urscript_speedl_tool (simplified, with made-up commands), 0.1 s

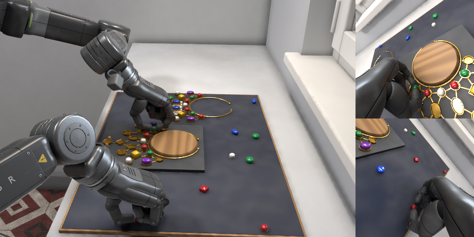R -63 482 501, 0 100 0, 95 0 30, 6, tips 17 32 107, 18 63 108, 7 43 74, -10 40 66, -21 39 59. L -54 470 794, 0 100 0, -98 0 -20, 1, tips 18 -35 106, 18 -58 108, 6 -45 63, -10 -42 56, -22 -41 51. Base. Camera 491, 0 48 88, 100 -1 0

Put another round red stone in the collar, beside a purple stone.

right: speedl(in_tool([0.000, 0.000, 0.000, 0.00, 0.00, 0.00]), a=5)
right: rq_move(239)
right: set_thumb([0.000, 0.000, 0.000])
right: set_index([0.000, 0.000, 0.000])
right: set_middle([0.000, 0.000, 0.000])
right: set_ring([0.000, 0.000, 0.000])
right: set_little([0.000, 0.000, 0.000])
left: speedl(in_tool([0.000, 0.000, 0.000, 0.00, 0.00, 0.00]), a=5)
left: rq_move(255)
left: set_thumb([0.000, 0.000, 0.000])
left: set_index([0.000, 0.000, 0.000])
left: set_middle([0.000, 0.000, 0.000])
left: set_ring([0.000, 0.000, 0.000])
left: set_little([0.000, 0.000, 0.000])
set_base([0.000, 0.000, 0.00])
